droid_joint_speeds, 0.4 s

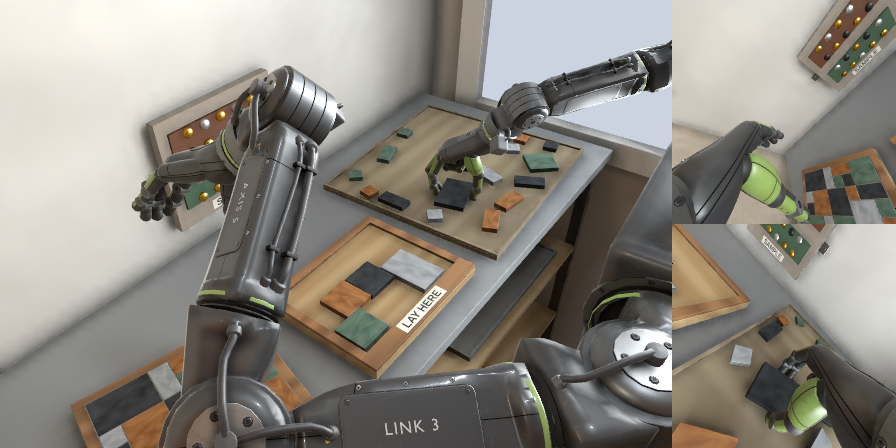R joints 86 76 -100 121 56 -49 46, 451 -295 23, 1 1 -100, 98 21 1, 56, tips 15 9 124, 24 81 126, 6 80 125, -10 41 66, -21 39 60. L joints 95 49 -64 112 55 -104 44, 513 259 275, 14 30 -94, -99 0 -15, 96, tips 15 12 123, 21 -106 124, 4 -106 125, -13 -107 122, -28 -104 102. Torso joints 369. Base. Camera 45 570 701, 50 -60 -63, -80 -60 -5

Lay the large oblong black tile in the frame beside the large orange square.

[0.02, 0.01, 0.01, 0.00, 0.03, -0.02, -0.02, 0.59, 0.002, 0.031, -0.002, -0.001, -0.007, -0.001, 0.000, -0.012, -0.002, 0.000, -0.001, -0.008, 0.003, -0.001, -0.007, 0.00, 0.00, 0.00, 0.00, 0.00, 0.00, 0.00, 0.00, 0.000, 0.000, 0.000, 0.000, 0.000, 0.000, 0.000, 0.000, 0.000, 0.000, 0.000, 0.000, 0.000, 0.000, 0.000, 0.000, 0.000, 0.000, 0.000]
